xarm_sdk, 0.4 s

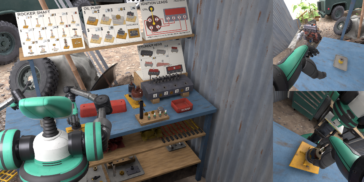R 486 -68 105, -1 0 -100, -99 -11 1, 47, tips 16 14 124, 20 76 125, 4 76 125, -12 67 121, -28 71 109. L 482 228 263, 40 -26 -88, -55 -83 0, 76, tips 15 -1 124, 21 -92 126, 4 -92 125, -12 -93 122, -27 -93 108. Base. Camera -976 -265 1186, 85 -13 -51, -15 -99 0
right.set_servo_cartesian([486.2, -67.8, 105.0, 179.6, 0.0, -83.8])
right.set_gripper_position(418)
right.move_thumb(16.4, 13.6, 124.3)
right.move_index(20.4, 75.8, 125.4)
right.move_middle(3.8, 75.8, 125.0)
right.move_ring(-12.4, 66.9, 121.0)
right.move_little(-27.8, 71.3, 109.2)
left.set_servo_cartesian([482.1, 228.4, 262.8, -179.7, -28.2, -33.7])
left.set_gripper_position(673)
left.move_thumb(15.0, -1.3, 124.2)
left.move_index(21.0, -92.1, 125.5)
left.move_middle(4.1, -92.5, 125.3)
left.move_ring(-12.5, -93.1, 121.6)
left.move_little(-27.4, -93.0, 107.8)
base.move(0.0, 0.0, 0.0)

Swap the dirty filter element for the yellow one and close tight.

right.set_servo_cartesian([487.9, -69.4, 104.8, 179.5, 0.0, -88.1])
right.set_gripper_position(439)
right.move_thumb(16.2, 12.6, 124.3)
right.move_index(20.7, 77.0, 125.4)
right.move_middle(3.8, 77.0, 125.1)
right.move_ring(-12.4, 69.2, 121.2)
right.move_little(-27.8, 73.3, 109.2)
left.set_servo_cartesian([481.8, 228.1, 262.9, -179.7, -28.2, -33.7])
left.set_gripper_position(674)
left.move_thumb(15.3, -1.7, 124.2)
left.move_index(21.0, -92.4, 125.0)
left.move_middle(4.1, -92.7, 125.3)
left.move_ring(-12.5, -93.2, 121.6)
left.move_little(-27.5, -93.6, 107.7)
base.move(0.1, 0.0, 0.0)
